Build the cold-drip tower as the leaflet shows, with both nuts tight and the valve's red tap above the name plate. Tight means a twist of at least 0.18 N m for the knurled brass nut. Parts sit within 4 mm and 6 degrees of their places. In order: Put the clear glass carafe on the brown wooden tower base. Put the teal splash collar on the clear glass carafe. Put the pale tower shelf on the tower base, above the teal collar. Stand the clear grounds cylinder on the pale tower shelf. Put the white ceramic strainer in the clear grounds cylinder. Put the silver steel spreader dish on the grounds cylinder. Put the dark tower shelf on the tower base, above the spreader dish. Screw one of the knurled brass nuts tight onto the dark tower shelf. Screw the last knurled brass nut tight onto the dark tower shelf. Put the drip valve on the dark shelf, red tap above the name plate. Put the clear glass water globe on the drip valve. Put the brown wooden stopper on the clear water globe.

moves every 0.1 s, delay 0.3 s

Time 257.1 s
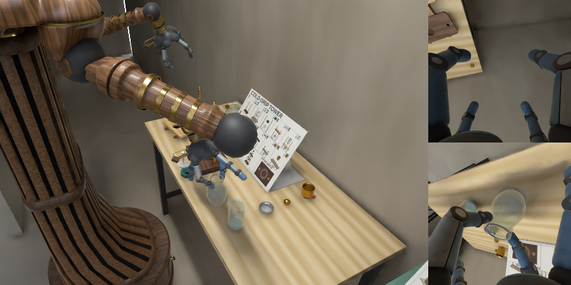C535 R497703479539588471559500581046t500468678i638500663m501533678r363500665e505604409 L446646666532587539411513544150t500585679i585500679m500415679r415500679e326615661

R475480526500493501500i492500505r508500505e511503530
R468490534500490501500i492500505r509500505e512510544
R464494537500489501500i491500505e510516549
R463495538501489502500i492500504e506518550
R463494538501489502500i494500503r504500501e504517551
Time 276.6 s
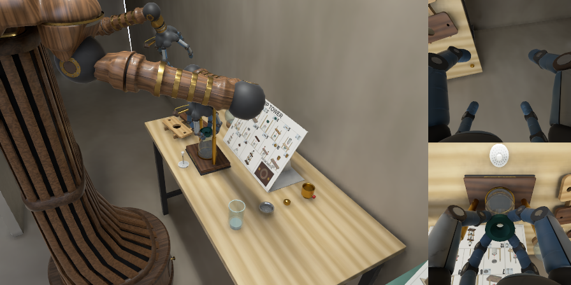C535 R486690545517598508537487592052t500464678i535500678m500536678r466500677e515600446 L446646666532587538411514544150t500585679i585500679m500415679r415500679e326615661

R501500500497500507500
R501501500497500506500
R502503500
R503505500500500501500
hold
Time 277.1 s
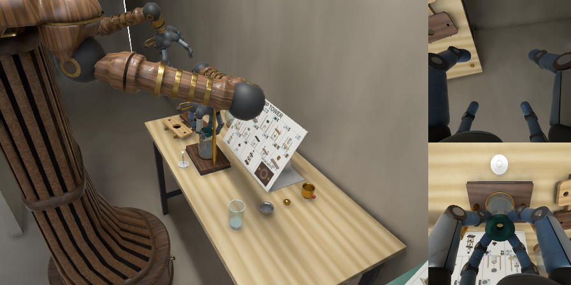C535 R487691545503600502538497593052t500464678i535500678m500536678r466500677e515600446 L446646666532587538411514544150t500585679i585500679m500415679r415500679e326615661

R501500499
hold
hold
Rt500510496i485500494m502485494r512500495 L501503495
Rt500503498i495500498m501495498r504500498 L502508490499500501500
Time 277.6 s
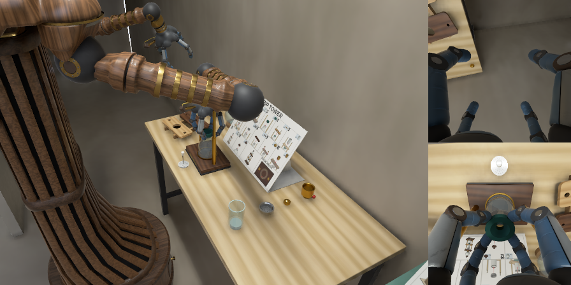C535 R488692545500600500538500593052t500464678i535500678m500536678r466500677e515601446 L446646666532587539411514544150t500585679i585500679m500415679r415500679e326615661

Rt500499500i501500500m500501500r499500500 L503517481497500501500
Rt500499500i501500500m500501500r499500500 L504526473497500502500
R499494498t500499500i501500500m500502500r498500500 L505532467497500502500
R499487498t500498500i502500500m500502500r498500500e502491502 L505534463496500502500
R500475499t500494500i506500500m500506500r493500500e504484501 L504535461497500503500
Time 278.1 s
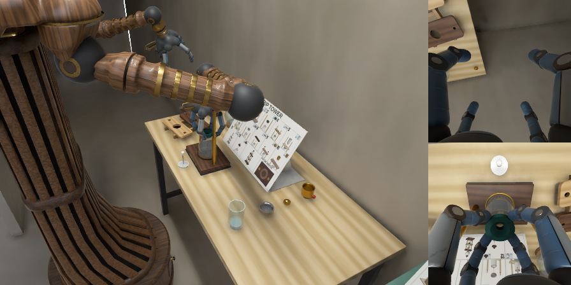C535 R488692545500600500538500593055t500463678i537500678m500537678r465500678e515601446 L447653661531588536411514543150t500585679i585500679m500415679r415500679e328617660

R500464500t500491500i509500500m500508500r490500500e505479500 L503535460498500503500
R499456499t500493501r490500501 L502534460497499503500
R499451498 L501534460496499503500
R500448498t500498501m500502501e504472499 L500534461493499506500
R501448497t500499500e503470499 L498533461489499509500e523515493
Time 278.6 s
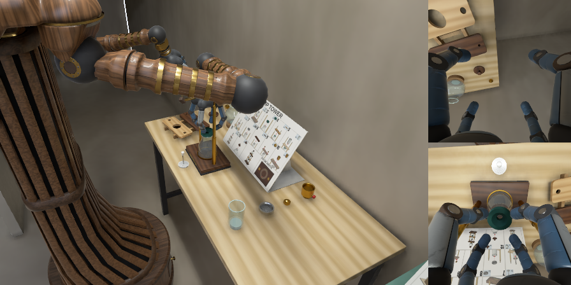C535 R488679545500600501538499593069t500455678i544500678m500544678r457500678e516595446 L449672641527591531410512542150t500585679i585500679m500415679r415500679e335630656

R505452488500500500500e502473488 L498533461487499510500e524502503
R510457478501500499500i501500500m500501500e500476475 L497534461487499510500e523504501
R515467466502500498500e496482461 L497531463488499509500
R518478457502500497500e493487451 L497528467489499508500
R518491452501500498500e489495446 L498526475492499507500e511515489
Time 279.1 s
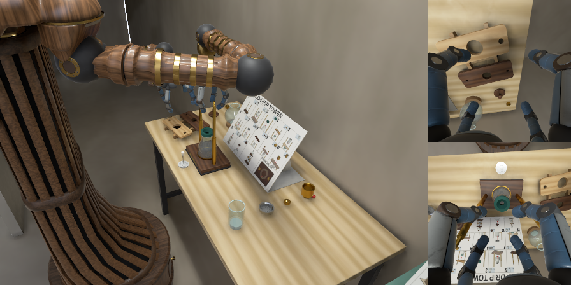C535 R490652542501600501538499593075t500452679i547500678m500547679r453500678e518580443 L448692619513598516408506539150t500585679i585500679m500415679r415500679e346638653

R517500451501500498500e485501446 L499524483494500505500e507509491
R514510451500500498500e483505448 L499519491e503504495
R511517452e480509451 L498514497e499505496
R510518453499500499500e478509453 L499506499e499503497
R510520453499500498500e476508455 Le501501499
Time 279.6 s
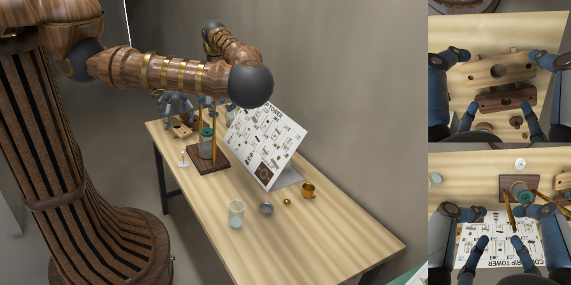C535 R499646518506600505537493593076t500452679i548500678m500548679r453500678e513574415 L447707605500600500407500537150t500585679i585500679m500415679r415500679e353645648

R509521454e474507458
R509522454
R509523455499501500500
R510524456498501501500
R510526456498500502500e472506470
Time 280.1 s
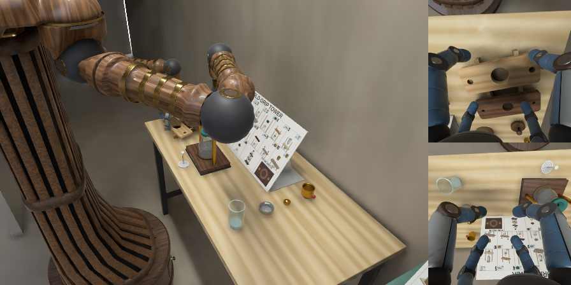C535 R505657493508600504537493593076t500452679i548500678m500548679r453500678e499578388 L447710604500600500407500537150t500585679i585500679m500415679r415500679e352647647

R509527457499500503500e472505473
R508526457499500502500e472506475
R508526458499500502500e474507479
R509526458499500502500e475506481
R508527458498500502500e478505484
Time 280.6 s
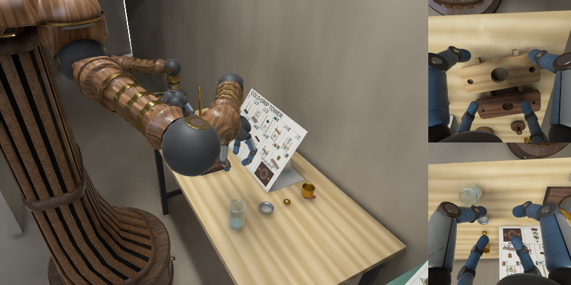C535 R510672468504600502537496593076t500452679i548500678m500548679r453500678e482583369 L447710604500600500407500537150t500585679i585500679m500415679r415500679e352646647

R506527465e483507489
R505526474e488510494
R503520486499501500500e495509498
R500513496
R499506500
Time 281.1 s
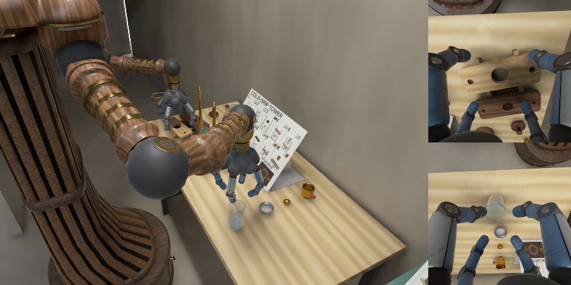C535 R515687447500600501537499593076t500452679i548500678m500548679r453500678e468587359 L447710604500600500407500537150t500585679i585500679m500415679r415500679e352647647

L499500501
hold
hold
hold
hold
R499499501 L499500501
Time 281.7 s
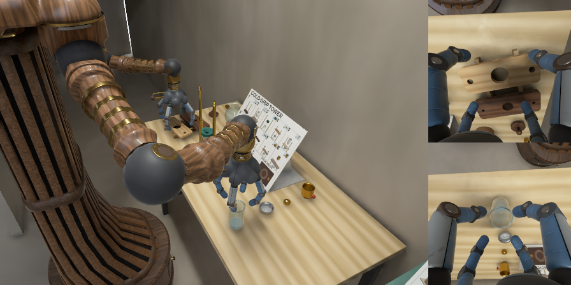C535 R515692444500600500538500593076t500452679i548500678m500548679r453500678e466590358 L447710604500600500407500537150t500585679i585500679m500415679r415500679e352647647

R498499502 L499501502
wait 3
Lt500505500i490500500m500494499r510500500
hold
Lt500505500i490500500r510500500
Lt500504500i490500500m500496500r510500500
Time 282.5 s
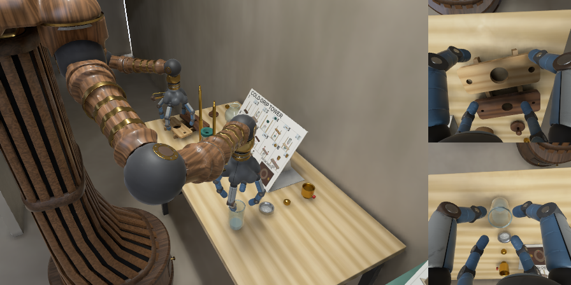C535 R515692445500600500538500593076t500452679i548500678m500548679r453500678e466590358 L447710605500600500407500537150t500585679i585500679m500415679r415500679e352647647

Lt500504501i490500500r510500500
Li491500500r509500500
Lt500504500m500498501
Lt500505500m500498501
Lt500506500m500498501
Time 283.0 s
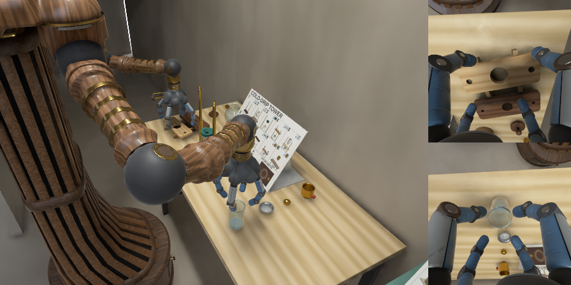C535 R515692445500600500538500593076t500452679i548500678m500548679r453500678e466590358 L447710605500600500407500537164t500592679i570500679m500408678r430500679e352647647

Lt500505500m500496500
Lt500505499m500496500
Lt500506499m500496500
L499500500t500506499m500496500
L499504500m500496500
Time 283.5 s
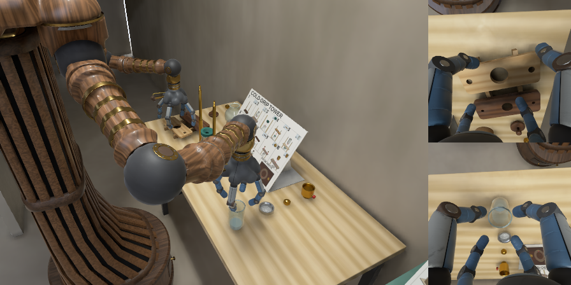C535 R515692445500600500538500593076t500452679i548500678m500548679r453500678e466590358 L447710605500600500407500537176t500600680i565500679m500404679r435500679e352647647

L499510500t500504500
L499517500t500503500
L499521500t500502500
L498519500
L499513500t500499500
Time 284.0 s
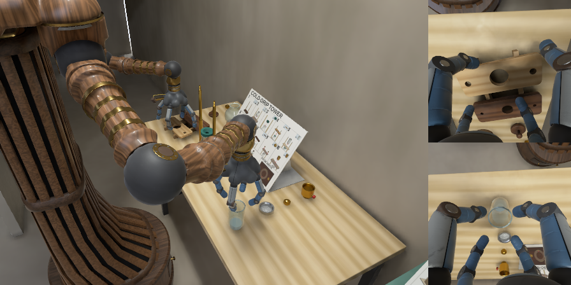C535 R515692445500600500538500593076t500452679i548500678m500548679r453500678e466590358 L447714605500600500407500537190t500608679i565500679m500398679r435500679e352647646

L499506500
R499499500 Lt500499500
Lr499501500
Lr498502500
Lt500486500i497500500m500502500r503501500
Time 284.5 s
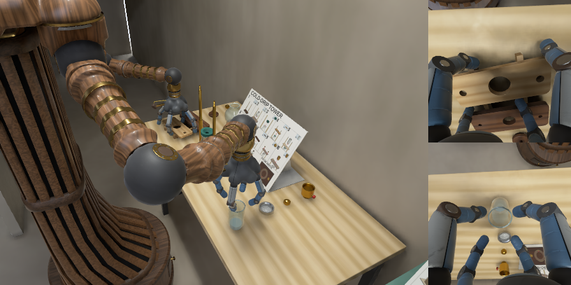C535 R515692445500600500538500593076t500452679i548500678m500548679r453500678e466590358 L447721604500600500407500537191t500608679i565500679m500398679r436499679e351649645

Lt500481500i491500500m500507500r508501500
Lt500478500i488500500m500511500r512501500
Lt500482500i489500500m500511500r510500500
Lt500497500i499500500m500510500r501500500
Lm500511500
L499499500t500496500i496499499m501500500r504502499
L499494500t500490500i489499498m501501501r510502498
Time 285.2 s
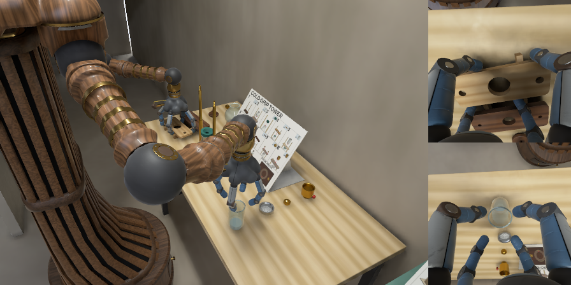C535 R515692445500600500538500593076t500452679i548500678m500548679r453500678e466590358 L447721605500600500407500537158t500586679i557500680m500408679r442499679e351649645

L499486500t500486500i483499496m501504501r515502497
L499473500t500488500i482500496m501511501r518503496
L499461501t500492500i484499496m501512501
L499453501i484497496r517506496e511480518
L499448500i485495496m502505500e519459533
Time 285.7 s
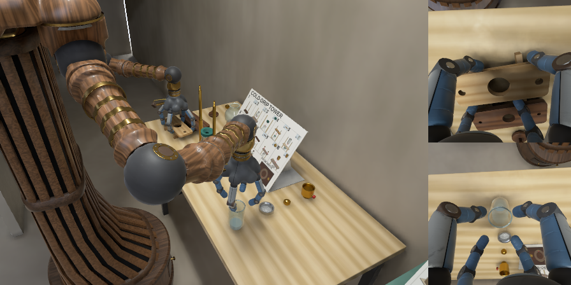C535 R515692445500600500538500593076t500452679i548500678m500548679r453500678e466590358 L447718604500600500407500537148t500580679i555501679m500412680r442497679e351648645

L500446500e522453535
L500446500e519466523
L500446500i486494496r517508496e516478514
L500446498e518478513
L503447495e525462519
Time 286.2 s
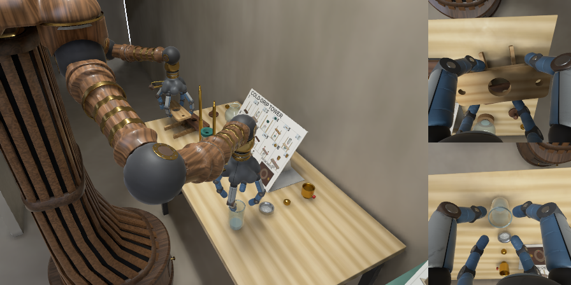C535 R515692445500600500538500593076t500452679i548500678m500548679r453500678e466590358 L447693605500600501407500537139t500577679i554503679m499418680r442496679e358633657

L507449492e532459518
L512451486e539469510
L516453480i486493496r517509496e545477503
L520457475e551478499
L523461471e555479495
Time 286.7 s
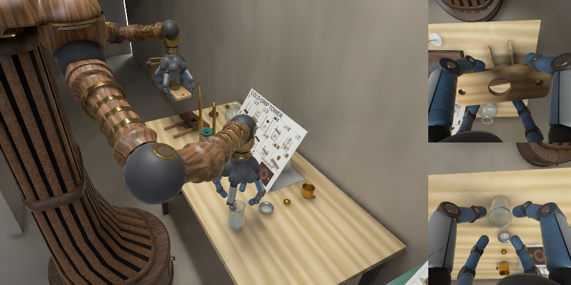C535 R515692445500600500538500593076t500452679i548500678m500548679r453500678e466590358 L449663603500600501407500537139t500577679i554503679m498418680r442497679e369616666

L526465467i486492497m504504500r517510496e558478490
L528469465500501500500e558476486
L528476462499503500500e553461487
L529481460499504500500e548440489
L529487458499506499500e546435483
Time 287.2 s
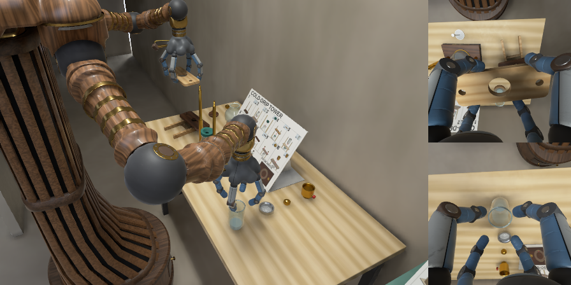C535 R515692445500600500538500593076t500452679i548500678m500548679r453500678e466590358 L460641589500600501407500537139t500577679i554502679m498418680r442497679e397603664

L529492456499507499500e545456476
L528496456499507499500i486491496e544483470
L528500456499507499500e543498466
L523506461499506499500e536503468
L517512467499504499500e527507474
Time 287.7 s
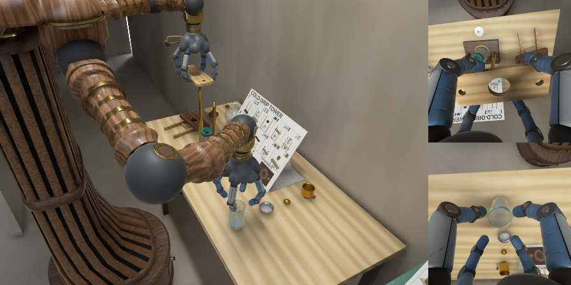C535 R515692445500600500538500593076t500452679i548500678m500548679r453500678e466590358 L476632566499600501411499545139t500577679i554502679m498418680r442497679e425576654

L509514480
L501513492
L499508499t499495500m505505500
hold
hold
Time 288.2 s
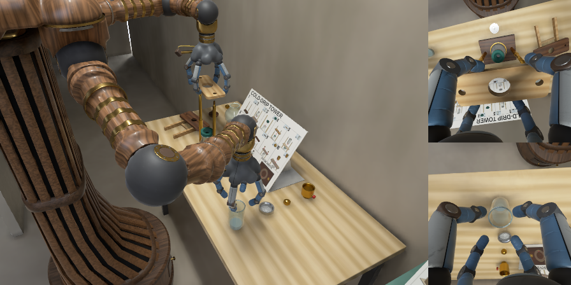C535 R515692445500600500538500593076t500452679i548500678m500548679r453500678e466590358 L488636546499600501415499552139t500577679i554502679m498417680r442497679e443577639

hold
L497502501
L495505501499499499500
L496508501
L497509501t499496500m506504500
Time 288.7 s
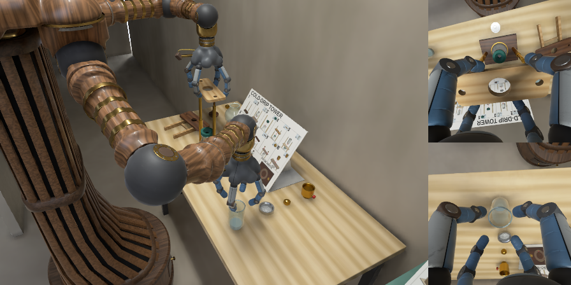C535 R515692445500600500538500593076t500452679i548500678m500548679r453500678e466590358 L488638546500600500415500552139t500576679i554502679m498418680r442497679e443578639

L498509500
L499509500
L499508500
L498507501
L497504501
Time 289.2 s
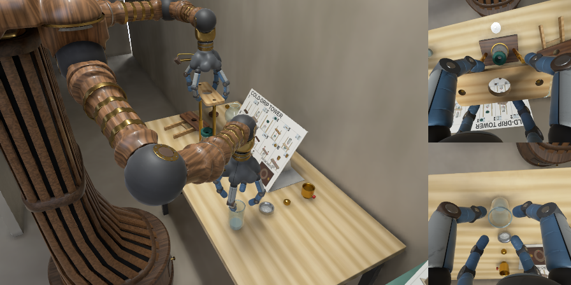C535 R515692445500600500538500593076t500452679i548500678m500548679r453500678e466590358 L487643546500600499414501552139t500577679i554502679m498417680r442497679e441582640

L497501501
L499502500
L500503500
L499502501
hold
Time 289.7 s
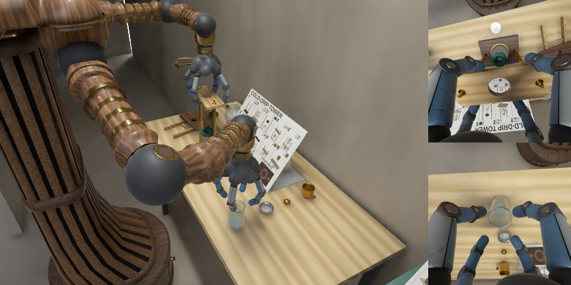C535 R515692445500600500538500593076t500452679i548500678m500548679r453500678e466590358 L487646546500600499414501552139t500577679i554502679m498417680r442497679e441584640

hold
hold
hold
L499505500
L499513500e500504499
L498523501
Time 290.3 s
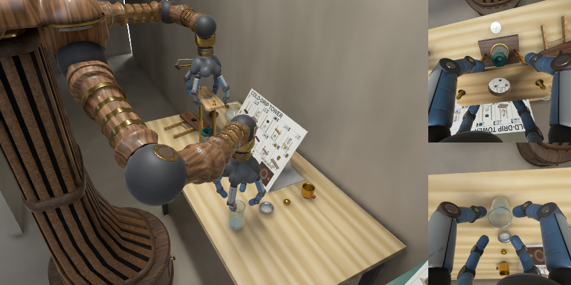C535 R515692445500600500538500593076t500452679i548500678m500548679r453500678e466590358 L487648546500600499414501552140t500577679i554502679m498417680r442497679e441585640

L498531501
L498536501
L499537500e498519497
L499537500
L499535500
